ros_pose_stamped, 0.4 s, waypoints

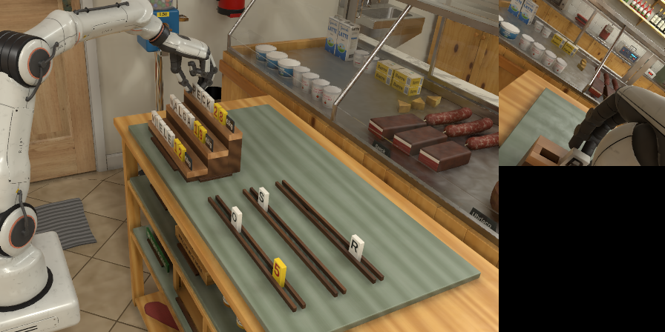R 653 363 177, 19 1 -98, 98 -6 19, 19, tips 21 46 177, 34 86 178, 9 86 177, -14 59 84, -31 57 76. Base. Camera 86 -1033 784, 42 75 -51, 89 -45 6
pose: {position: {x: 0.6530, y: 0.3632, z: 0.1774}, orientation: {x: 0.725, y: 0.682, z: 0.071, w: 0.061}}
gripper: {position: 0.0189}
thumb: {thumb_x: 0.0206, thumb_y: 0.0461, thumb_z: 0.1765}
index: {index_x: 0.0339, index_y: 0.0862, index_z: 0.1782}
middle: {middle_x: 0.0089, middle_y: 0.0864, middle_z: 0.1771}
ring: {ring_x: -0.0140, ring_y: 0.0589, ring_z: 0.0840}
little: {little_x: -0.0307, little_y: 0.0572, little_z: 0.0762}
base: {forward: 0.0000, left: 0.0000, turn_left: 0.000}

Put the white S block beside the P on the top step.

pose: {position: {x: 0.6520, y: 0.3624, z: 0.1895}, orientation: {x: 0.725, y: 0.682, z: 0.071, w: 0.061}}
gripper: {position: 0.0240}
thumb: {thumb_x: 0.0217, thumb_y: 0.0441, thumb_z: 0.1765}
index: {index_x: 0.0340, index_y: 0.0895, index_z: 0.1783}
middle: {middle_x: 0.0089, middle_y: 0.0896, middle_z: 0.1774}
ring: {ring_x: -0.0138, ring_y: 0.0575, ring_z: 0.0920}
little: {little_x: -0.0308, little_y: 0.0569, little_z: 0.0811}
